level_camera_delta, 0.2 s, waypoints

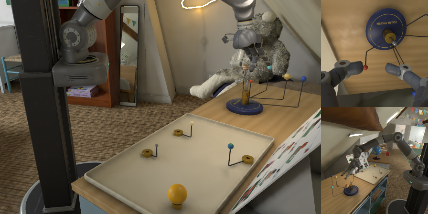R 354 306 1104, 16 99 -5, 70 -7 71, 41, tips 0 -34 157, 30 119 161, 0 31 160, -30 122 160. Base. Camera 1207, 0 38 92, 100 0 0

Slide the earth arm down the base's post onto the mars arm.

R479493452494495486501t500500500i500505496m500500500r500502498 B500500500
